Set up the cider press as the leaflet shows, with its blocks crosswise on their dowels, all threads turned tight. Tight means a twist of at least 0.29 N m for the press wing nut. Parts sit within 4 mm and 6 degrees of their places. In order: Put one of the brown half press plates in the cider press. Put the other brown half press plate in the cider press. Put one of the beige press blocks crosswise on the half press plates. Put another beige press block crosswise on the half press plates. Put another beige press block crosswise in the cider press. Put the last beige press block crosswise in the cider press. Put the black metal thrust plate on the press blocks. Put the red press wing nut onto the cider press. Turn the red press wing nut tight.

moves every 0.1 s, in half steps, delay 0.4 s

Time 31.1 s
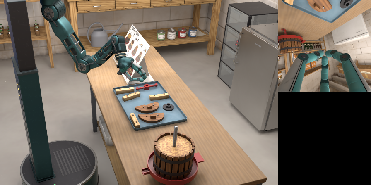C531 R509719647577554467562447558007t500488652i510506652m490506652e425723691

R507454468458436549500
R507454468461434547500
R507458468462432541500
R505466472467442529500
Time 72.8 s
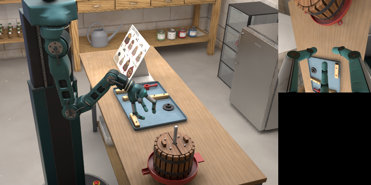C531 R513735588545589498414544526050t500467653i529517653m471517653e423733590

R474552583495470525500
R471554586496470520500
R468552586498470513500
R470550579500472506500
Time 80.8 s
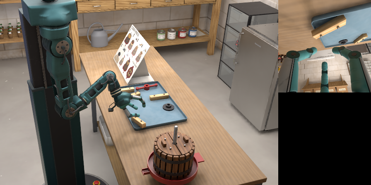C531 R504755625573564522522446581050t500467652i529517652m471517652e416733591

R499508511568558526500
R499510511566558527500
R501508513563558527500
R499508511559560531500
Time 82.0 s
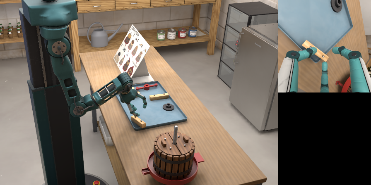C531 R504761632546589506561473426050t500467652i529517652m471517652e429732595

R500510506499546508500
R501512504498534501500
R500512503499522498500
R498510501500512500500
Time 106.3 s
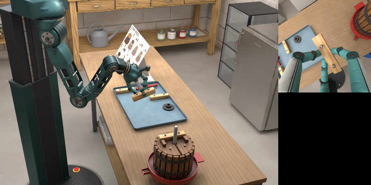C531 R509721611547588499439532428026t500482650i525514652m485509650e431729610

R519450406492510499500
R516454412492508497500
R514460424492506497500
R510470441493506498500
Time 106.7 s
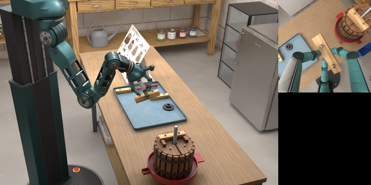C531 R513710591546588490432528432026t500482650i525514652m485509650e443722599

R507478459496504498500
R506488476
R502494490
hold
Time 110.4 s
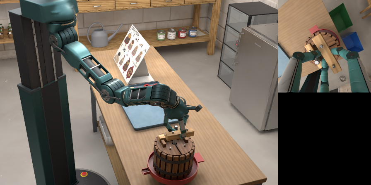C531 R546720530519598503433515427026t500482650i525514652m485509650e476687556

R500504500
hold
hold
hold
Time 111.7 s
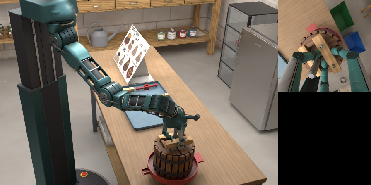C531 R546730531519598503433515427026t500482650i525514652m485509650e474691557

R498510501
R500510500
R498510501
R500514503498502501500
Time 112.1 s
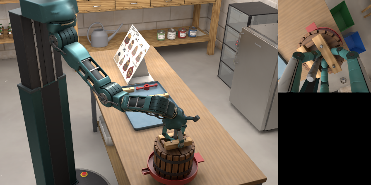C531 R545732531519598503433515427026t500482650i525514652m485509650e474692558

R501512502
R501508502500500500500
R500508500
hold
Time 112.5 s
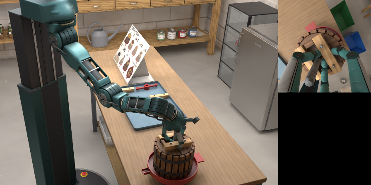C531 R545734531519598503433515427026t500482650i525514652m485508650e473693558

hold
R502502499
hold
R500502500500500500500
R500502500
hold
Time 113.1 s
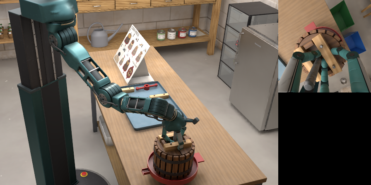C531 R545735531519598502433515427026t500482649i525514652m486508650e473693559

hold
R500502500t500502499i486492494m505497497
Rt500496501i493496497m498501500
Rt500488502i500500499m489506502
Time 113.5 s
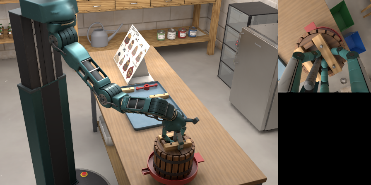C531 R545735531519598502433515427026t500482649i525514652m486508650e473694559

Rt500486503i504502500m486508503
Rt500488502m487508503
Rt500495501m490506502
Rm490506502
Rm490506501
Rm490506502
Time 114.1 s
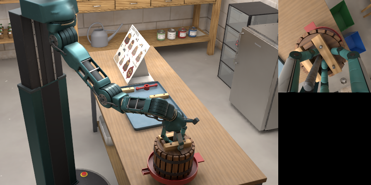C531 R545735531519598502433515427039t500471652i526515652m479512651e473694559

Rm490506502
Rm489506502
hold
R492494499m489507501
R492478499
R493456498m489507501
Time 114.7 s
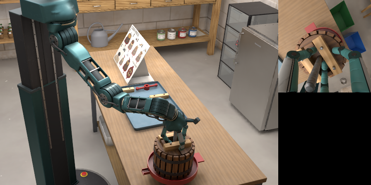C531 R546735531519598502433515427048t500466653i529517652m474515652e473693559

R497432497m495503501
R500410503m505497500
R499390508500498500500m507496499
R490402535499492498500m507496499
R475446575495484494500
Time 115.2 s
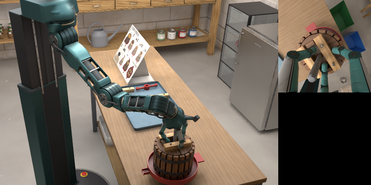C531 R545730531519598502433514427055t500466653i529517652m464521653e473693558

R461492608490478488500
R456520617485474476500
R458534619482472468500
R456542620481472463500
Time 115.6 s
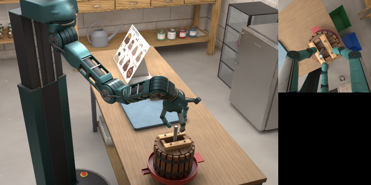C531 R544709534520598502435515426052t500466653i529517652m469518653e476687557

R455544619484470466500
R455542619487468476500
R458542619491466487500
R462542618492466494500
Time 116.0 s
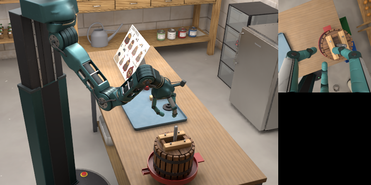C531 R537711557536593496451515414050t500466653i529517652m471517652e469707570

R461542616493464498500
R461540616494462500500
R459538615496460501500
R459538615496458501500
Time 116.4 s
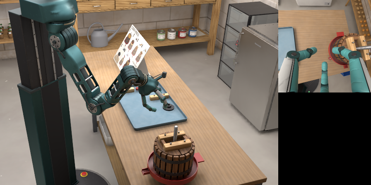C531 R528719582554584496475512404050t500466653i529517652m471517652e454723587

R459540615494456502500
R459540615493456501500
R462538615494456500500
R462538615494456500500
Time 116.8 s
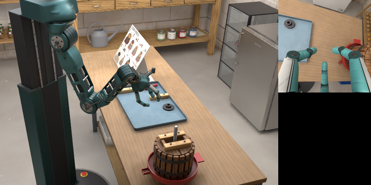C531 R520727607555584507502507400050t500466653i529517652m471517652e445728598

R459538615494456500500
R459538615494456500500
R461538616496456501500
R463538616494458502500
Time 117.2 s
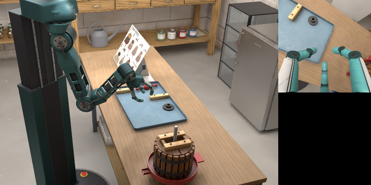C531 R511736632550584519533501406050t500466653i529517652m471517652e438731605

R463538616491460502500
R463536616488460505500
R463536616487460509500
R463536619481462514500
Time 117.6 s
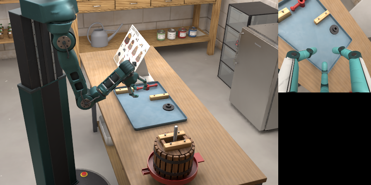C531 R502744657543586529561497421050t500466653i529517652m471517652e436731611

R465536618475464517500
R463534616472466516500
R465534610476470513500
R469530593485476507500
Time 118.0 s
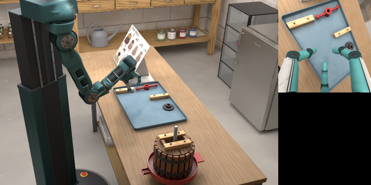C531 R494752682530590532582493443050t500466653i529517652m471517652e442728621

R475526572493480504500
R485524547497488500500
R491524529502492499500
R497520515
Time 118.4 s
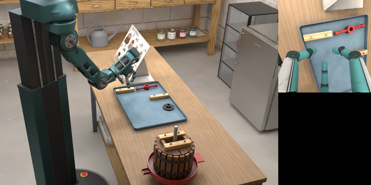C531 R486761707513597520594494466050t500466653i529517652m471517652e451717642

R499512508
R498506504
R498502501
hold
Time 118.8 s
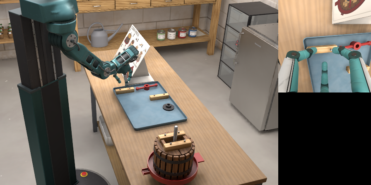C531 R482767718510598517597494476050t500466653i529517652m471517652e453710652

hold
hold
R498522501
R496542501500498500500
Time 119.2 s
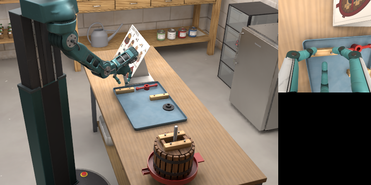C531 R481768720510598518597494477050t500466653i529517652m471517652e453710652

R494544500
R499536498
R500530500
R500522500
R500512500
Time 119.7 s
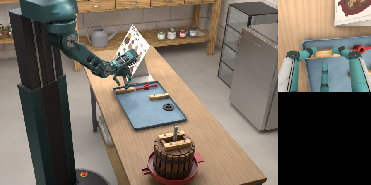C531 R481773720510598518597494477050t500466653i529517652m471517652e453709653

R500506500
hold
hold
hold
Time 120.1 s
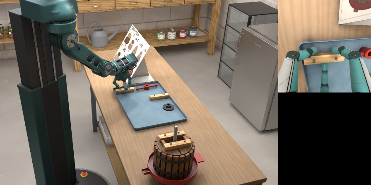C531 R481779720510598518597494478050t500466653i529517652m471517652e454708654

Rt500506500i496498500m505497500
Rt500510500i491495500m509495500
Rt500504499i496498499m504497499
Rt500501500i499500500m501499500
Ri497498500
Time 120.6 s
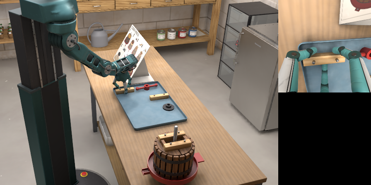C531 R481780720510598518597494478050t500467653i529517652m471517652e454708654

Rt500504499i496497499m506497498
Rt500508497i490494496m511494496
Rt500510496i489494495m513492494
Rm513493495
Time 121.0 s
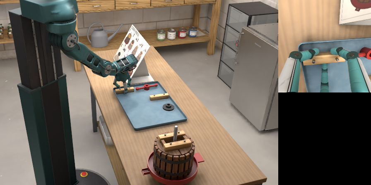C531 R481780720510598518597494478039t500473652i524514652m476514653e454708654

hold
hold
Rm514492494
Ri493496497
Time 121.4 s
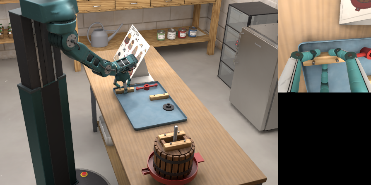C531 R481780720510598518597494478030t500478650i518511650m476514652e454708654

Rt500505498
R500492500m515491494
R500476500
R500454500t500505498
R500432500m515491493
